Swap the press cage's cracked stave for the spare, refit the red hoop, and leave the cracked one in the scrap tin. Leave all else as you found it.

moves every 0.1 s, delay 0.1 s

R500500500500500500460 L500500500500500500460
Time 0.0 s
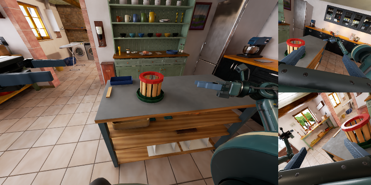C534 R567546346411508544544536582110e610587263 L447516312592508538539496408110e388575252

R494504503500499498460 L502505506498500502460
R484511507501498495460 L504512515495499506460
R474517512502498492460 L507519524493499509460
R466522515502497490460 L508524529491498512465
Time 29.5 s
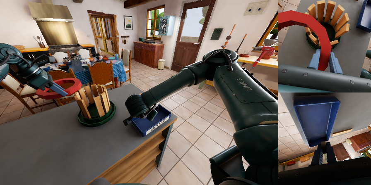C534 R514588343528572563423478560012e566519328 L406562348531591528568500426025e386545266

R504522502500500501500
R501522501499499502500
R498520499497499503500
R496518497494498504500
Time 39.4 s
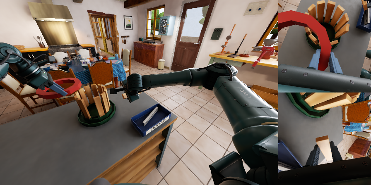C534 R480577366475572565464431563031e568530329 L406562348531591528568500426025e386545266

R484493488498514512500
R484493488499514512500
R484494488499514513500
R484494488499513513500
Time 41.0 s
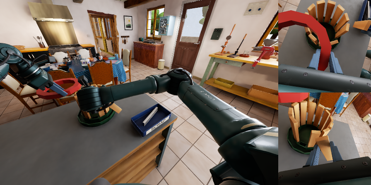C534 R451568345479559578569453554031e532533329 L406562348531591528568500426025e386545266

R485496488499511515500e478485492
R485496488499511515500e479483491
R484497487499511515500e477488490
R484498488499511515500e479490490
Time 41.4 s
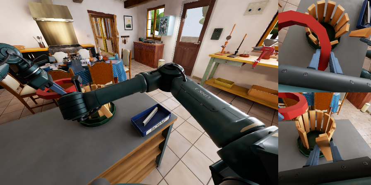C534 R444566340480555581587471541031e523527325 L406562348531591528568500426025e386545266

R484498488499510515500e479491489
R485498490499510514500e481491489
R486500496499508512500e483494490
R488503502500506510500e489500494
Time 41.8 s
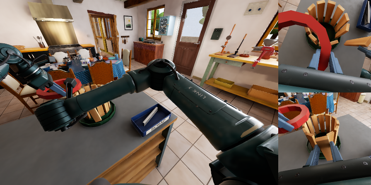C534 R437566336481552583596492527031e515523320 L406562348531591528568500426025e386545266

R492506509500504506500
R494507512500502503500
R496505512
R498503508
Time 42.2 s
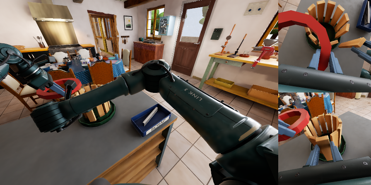C534 R434568340481550585598499522031e513526320 L406562348531591528568500426025e386545266

R499502504
hold
hold
hold
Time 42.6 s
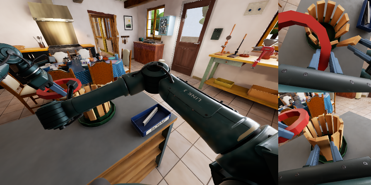C534 R433569341481550584598499522031e513526320 L406562348531591528568500426025e386545266

hold
R500500504500501501500
R498500509
R497502513
R497503513
R498504512
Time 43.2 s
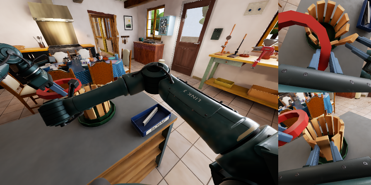C534 R432570346482550585598500521031e513527320 L406562348531591528568500426025e386545266

R498505508
R499507504
R499508501
R500507500
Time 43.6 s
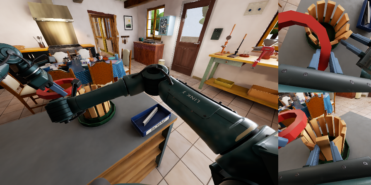C534 R432572349482550585598500521031e513529321 L406562348531591528568500426025e386545266

R500506500
R500504500
R500502500499500500500
R501501500
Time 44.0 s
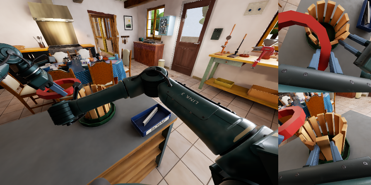C534 R431575349481550585598500521031e513530321 L406562348531591528568500426025e386545266

hold
hold
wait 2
R500502499
R500504499
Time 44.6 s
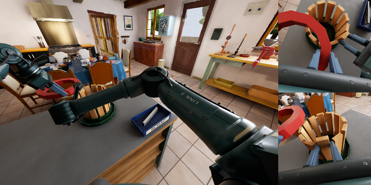C534 R432575349481551584598500521031e513530321 L406562348531591528568500426025e386545266

R500507499
R500508500
R500508500
R500507499
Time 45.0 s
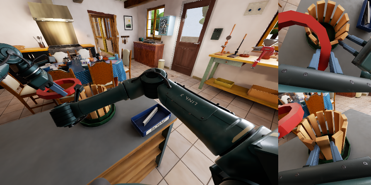C534 R432578349482551584598500521031e513532321 L406562348531591528568500426025e386545266

R500505499
R500503500500500500510
R501501500500500500505
hold
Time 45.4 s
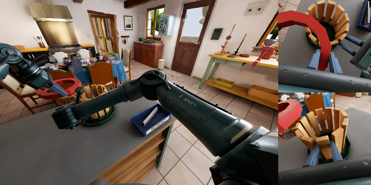C534 R431580349482550584598500521040e512533321 L406562348531591528568500426025e386545266

hold
hold
hold
hold
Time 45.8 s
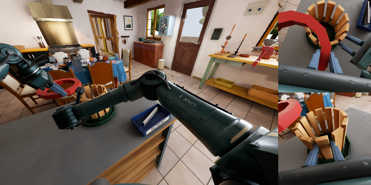C534 R432580349482550584598500521036e512533321 L406562348531591528568500426025e386545266

hold
hold
hold
hold
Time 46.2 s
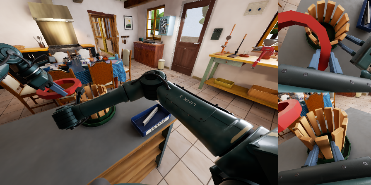C534 R432580349482550584598500521036e512533321 L406562348531591528568500426025e386545266

hold
hold
hold
hold
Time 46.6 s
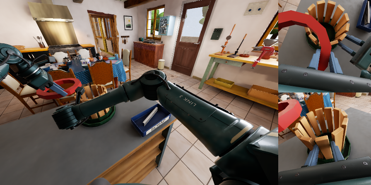C534 R432580349482550584598500521036e512533321 L406562348531591528568500426025e386545266

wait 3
R501498496
R502495492
R503492488
R503491485 L502497500
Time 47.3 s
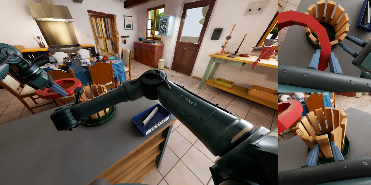C534 R432579346481550584598500521036e513532321 L406562348531591528568500426025e386545266

R504490483 L511493502
R506489481500500500529 L523488504
R510489482 L534486507
R514491484e504489501 L542489508
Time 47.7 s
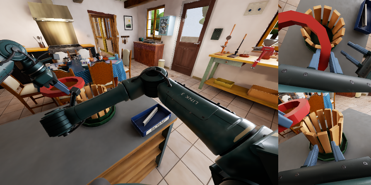C534 R435574338481550584598500522047e513529321 L415558350531591528568500426025e389544269

R516494489e507485502 L546497509
R517497493e507483501 L546505510502501500500
R514498496 L541512509
R510499498 L534515507
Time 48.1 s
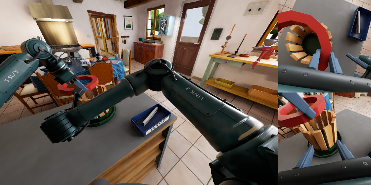C534 R442572334481550584598500522065e516523321 L434560354531591529567501426025e396545275

R505500499 L524513505
L514508502
R500500500 L505503501
hold
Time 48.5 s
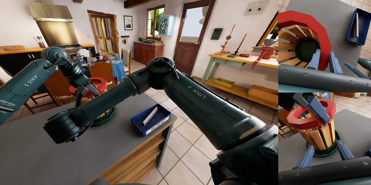C534 R443572334481550584598500521065e517523322 L442565355531590529567500426025e399547277

L500499500
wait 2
L499502500
L498506500501499501500
L498509500
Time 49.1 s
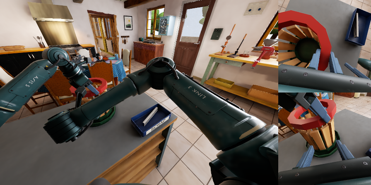C534 R443572334481550584598500521065e517523322 L442566356531590529567500426025e399548277

L498510500501499501500
L499510500
L499509500
L499508500
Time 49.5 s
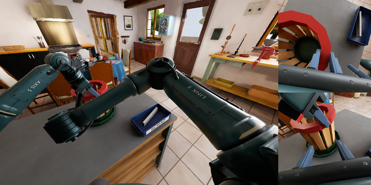C534 R443572334481550584598500521065e517523322 L441571355531591529568501427025e398551276

L500506500
L500504500
L500502500
hold
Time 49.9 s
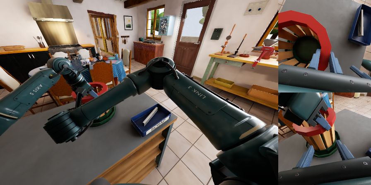C534 R443572334481550584598500521065e517523322 L441574356531591529568501427025e398552275

hold
hold
L500500500
L500502500
L500504500
